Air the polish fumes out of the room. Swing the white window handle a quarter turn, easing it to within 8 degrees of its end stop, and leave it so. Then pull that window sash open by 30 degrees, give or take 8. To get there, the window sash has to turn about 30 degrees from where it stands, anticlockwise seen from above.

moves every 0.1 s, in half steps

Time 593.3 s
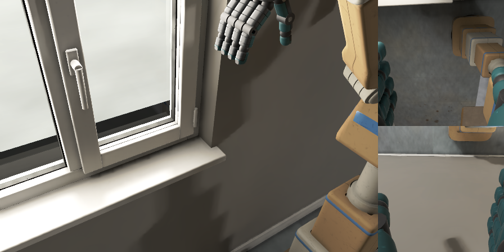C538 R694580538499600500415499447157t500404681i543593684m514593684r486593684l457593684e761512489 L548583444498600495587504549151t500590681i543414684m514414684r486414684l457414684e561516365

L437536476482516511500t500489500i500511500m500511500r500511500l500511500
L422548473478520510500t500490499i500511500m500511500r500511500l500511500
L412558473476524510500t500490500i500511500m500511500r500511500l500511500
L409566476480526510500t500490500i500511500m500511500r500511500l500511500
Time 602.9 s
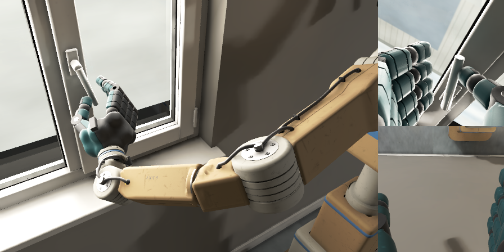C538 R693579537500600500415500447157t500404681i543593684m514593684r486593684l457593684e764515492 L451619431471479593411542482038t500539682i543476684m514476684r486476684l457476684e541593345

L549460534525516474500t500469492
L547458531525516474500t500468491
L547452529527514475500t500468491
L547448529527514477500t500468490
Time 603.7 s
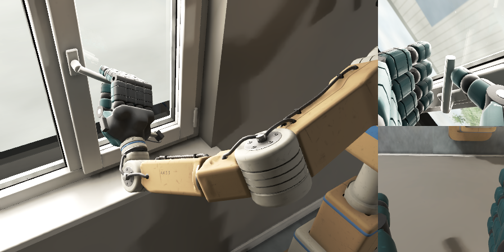C538 R693580538500600500415500447157t500404681i543593684m514593684r486593684l457593684e765516492 L459611436465463586435576506028t500529681i543476684m514476684r486476684l457476684e543588343

L530438512530510479500
L528436512530508479500
L525436509530506479500t500471489
L521436506530506481500
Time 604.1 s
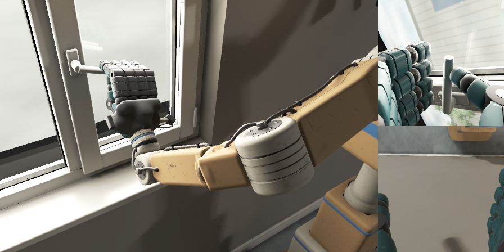C538 R693579538500600500415500447157t500404681i543593684m514593684r486593684l457593684e765516492 L462605438458456579454586524025t500527680i543476684m514476684r486476684l457476684e542582343

L518442503526504483500
L512446502523502488500
L508450502520502492500t500476491
L506456501518502493500t500478492
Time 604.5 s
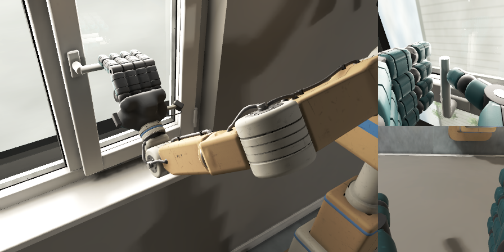C538 R693580538500600500415500447157t500404681i543593684m514593684r486593684l457593684e764515491 L463599438452452573467587536021t500523679i543476684m514476684r486476684l457476684e540576345

L506462499513502496500t500479492
L506462499513500498500t500480493
L506460499511500498500t500481493
L506458499510500500500
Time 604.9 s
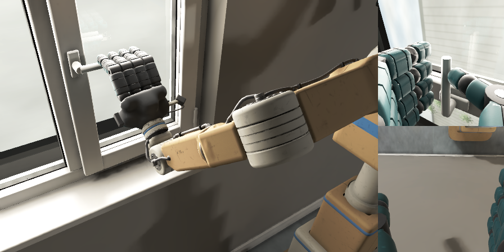C538 R693579538500600500415500447157t500404681i543593684m514593684r486593684l457593684e764515491 L463598437449451571473587540023t500525679i543476684m514476684r486476684l457476684e539572347

L504458501508500502500t500480494
L504462501507500503500
L504474503507500507500t500478494
L501486504504500509500
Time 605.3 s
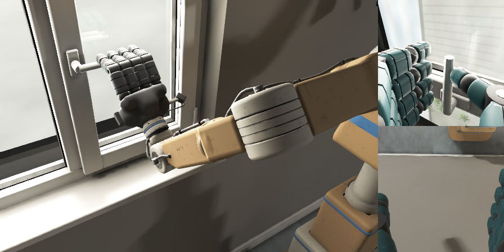C538 R693579538500600500415500447157t500404681i543593684m514593684r486593684l457593684e764515491 L462598438448451570474587541026t500528680i543476684m514476684r486476684l457476684e539573347

L498496510
L495502517
L492500519t500483494
L495494515502500502500t500488496
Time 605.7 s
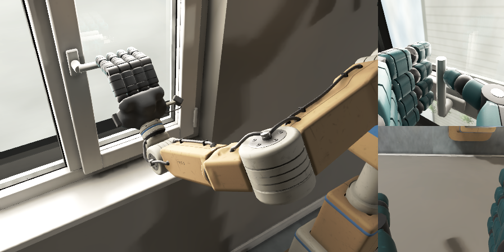C538 R693579537499600500415499447157t500404681i543593684m514593684r486593684l457593684e763514490 L461600440450449570471586542016t500517678i543476684m514476684r486476684l457476684e542589343

L500490510t500493498
Lt500496499
Lt500500501
Lt500503501
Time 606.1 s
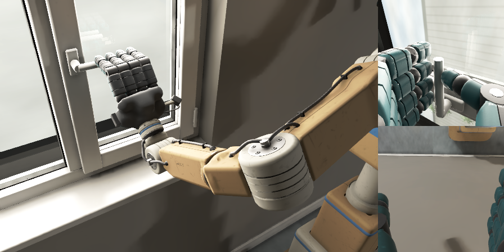C538 R693580538500600500415500447157t500404681i543593684m514593684r486593684l457593684e763514490 L460601441450448570471586543012t500514676i543476684m514476684r486476684l457476684e543592343

L504488503t500503503i500503500m500503500r500503500l500503500
Lt500505503i500509500m500509500r500509500l500509500
Lt500503502i500501500m500501500r500501500l500501500
Lt500493497i500502498m500502498r500502498l500502498
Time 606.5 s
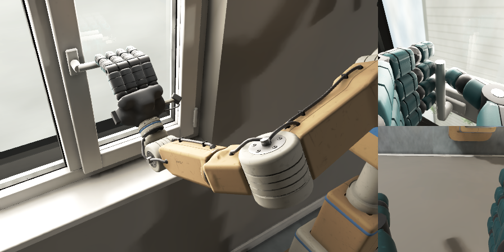C538 R694580538499600500415499447157t500404681i543593684m514593684r486593684l457593684e762513490 L460599442450448570471585543014t500521680i543481684m514481684r486481684l457481684e542592344

L503498496t500482492i500504497m500504497r500504497l500504497
Lt500476488i500509496m500509496r500509496l500509496
L505496495
L505494493i500509497m500509497r500509497l500509497
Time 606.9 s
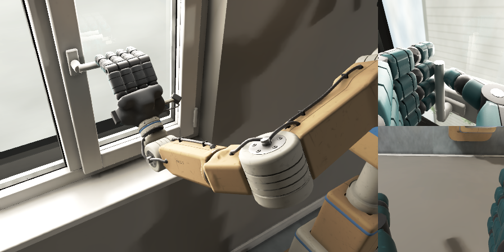C538 R693580538500600500415500447157t500404681i543593684m514593684r486593684l457593684e762513489 L460600442450448570470585543011t500517678i543481682m514481682r486481682l457481682e542592344

L508494491500498500500t500479490
L512492488500496498500
L516492483502494498500
L523490478504492501500
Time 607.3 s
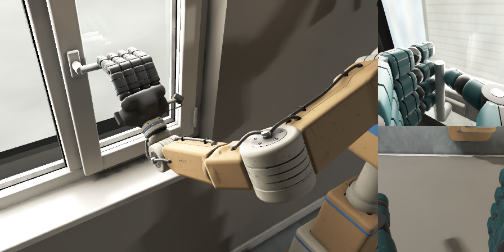C538 R693580538500600500415500447157t500404681i543593684m514593684r486593684l457593684e762513489 L462599441448448568470586542011t500518678i543481682m514481682r486481682l457481682e542588343

L530490473504488501500
L537490468504486501500
L541490465504484503500
L546490464506482503500
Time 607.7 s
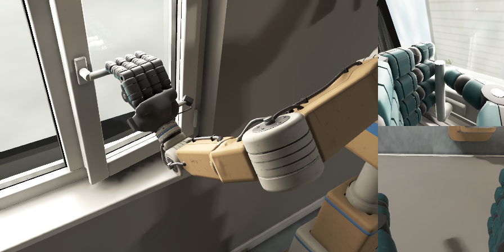C538 R693580538500600500415500447157t500404681i543593684m514593684r486593684l457593684e762513489 L468599434441446561464584539011t500518678i543481682m514481682r486481682l457481682e543580342

L548492464506480503500
L549492467506480503500
L551492467506480503500
L553492469504482503500
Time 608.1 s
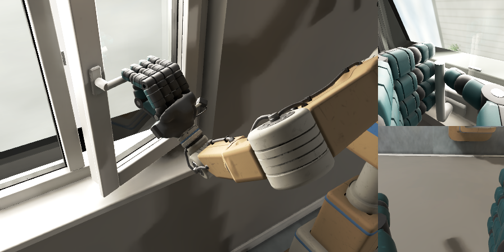C538 R693580538500600500415500447157t500404681i543593684m514593684r486593684l457593684e762513489 L478599427433444549456583535011t500518678i543481682m514481682r486481682l457481682e545578340

L552492473504482503500
L547492478504484503500
L542492482504486503500
L538492485504488503500
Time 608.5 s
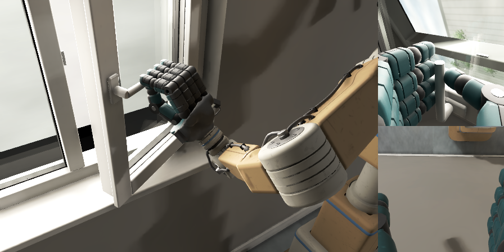C538 R693580538500600500415500447157t500404681i543593684m514593684r486593684l457593684e762513489 L486599423428443540451582529011t500518678i543481682m514481682r486481682l457481682e549583336

L531492488504490503500
L524492490504494503500
L518492493
L511492496502500500500
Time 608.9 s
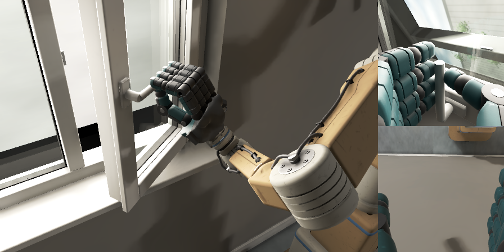C538 R694580538500600500415500447157t500404681i543593684m514593684r486593684l457593684e762513489 L492599421426442534448581526011t500518678i543481682m514481682r486481682l457481682e553590332

hold
hold
L504494499t500484494i500506498m500506498r500506498l500507498
L505496497t500495498i500502499m500502499r500502499l500502499
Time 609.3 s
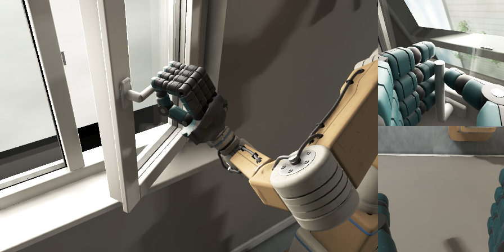C538 R693580538500600500415500447157t500404681i543593684m514593684r486593684l457593684e762513489 L492599421426442533448581525011t500518678i543481682m514481682r486481682l457481682e554590332

L505494497t500501500i500499500m500499500r500499500l500499500
L507492495t500501500i500499500m500499500r500499500l500499500
L513494494t500501500i500498500m500498500r500498500l500498500
L518498493t500501499i500497500m500497500r500497500l500497500
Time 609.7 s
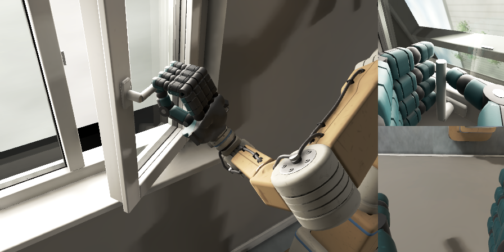C538 R693580538500600500415500447157t500404681i543593684m514593684r486593684l457593684e761512489 L493599420426442533448581526016t500521679i543480682m514480682r486480682l457480682e554589332

L529502487t500506500i500494500m500494500r500494500l500494500
L538506485500500498500t500515501i500488501m500488501r500488501l500488501
L544508482499500496500t500523501i500483501m500483501r500483501l500483501
L545510480499500494500t500523501i500480501m500480501r500480501l500480501
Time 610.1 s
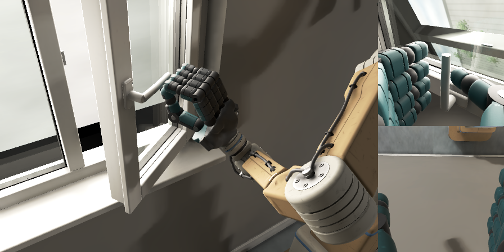C538 R694580537499600500415499447157t500404681i543593684m514593684r486593684l457593684e761512489 L500601417425443533449582526037t500532679i543469683m514469683r486469683l457469683e559592328

L545510478499500494500t500522501i500480500m500480500r500480500l500480500
L545510480499500494500t500521501i500480500m500480500r500480500l500480500
L540508481499500494500t500521500i500481500m500481500r500481500l500481500
L536506482499500496500t500521500i500481500m500481500r500481500l500481500
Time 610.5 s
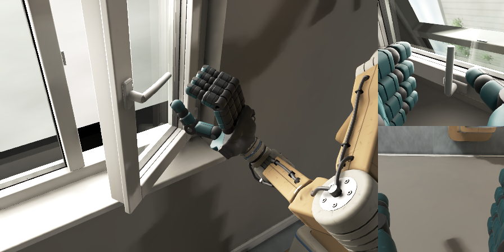C538 R694580538500600500415500447157t500404681i543593684m514593684r486593684l457593684e761512489 L508603413422446533453584526078t500552681i543448684m514448684r486448684l457448684e569593323

L529504489499500496500t500522500i500481500m500481500r500481500l500481500
L520502492t500520500i500483500m500483500r500483500l500483500
L511500496i500489500m500489500r500489500l500489500
hold
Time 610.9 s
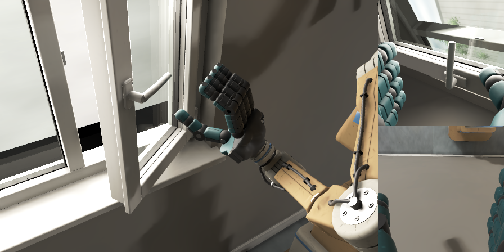C538 R694580538499600500415500447157t500404681i543593684m514593684r486593684l457593684e761512489 L513605410421449533455586525122t500574681i543426684m514426684r486426684l457426684e575595320

L502496500500500500500
hold
hold
hold
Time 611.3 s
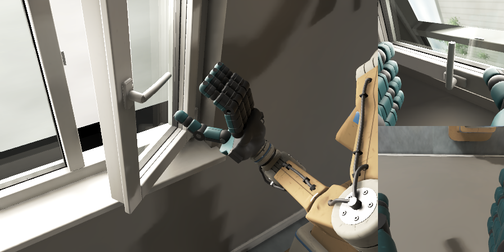C538 R694580538499600500415500447157t500404681i543593684m514593684r486593684l457593684e761512489 L513605410420449533455586525130t500579681i543423684m514423684r486423684l457423684e575595320

hold
hold
hold
hold
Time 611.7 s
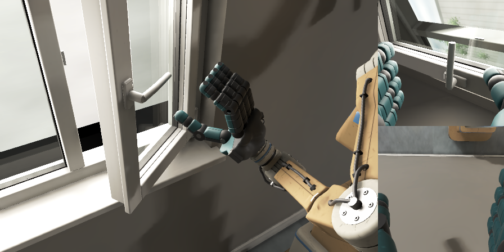C538 R694580538499600500415500447157t500404681i543593684m514593684r486593684l457593684e761512489 L513605410421449533455586525130t500579681i543423684m514423684r486423684l457423684e575595320

hold
hold
hold
hold
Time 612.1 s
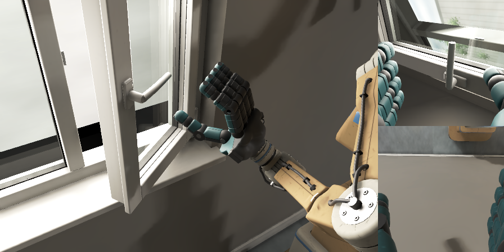C538 R694580538499600500415500447157t500404681i543593684m514593684r486593684l457593684e761512489 L513605410421449533455586525130t500579681i543423684m514423684r486423684l457423684e575595320

done
